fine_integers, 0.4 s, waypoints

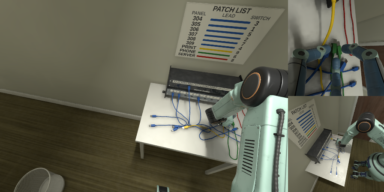R 526 -222 43, 40 -66 -64, -58 -72 38, 26, tips 0 -21 146, 18 11 146, -18 11 147. Base. Camera 47 226 758, 61 13 -78, 21 -98 0
52598,-22189,4330,23311,-6027,8040,2575,0,-2076,14628,1813,1057,14649,-1798,1064,14671,0,0,0

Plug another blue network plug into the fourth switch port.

52594,-22143,2377,23298,-6000,8057,2611,0,-2131,14649,1819,1067,14645,-1785,1066,14675,1,-1,0
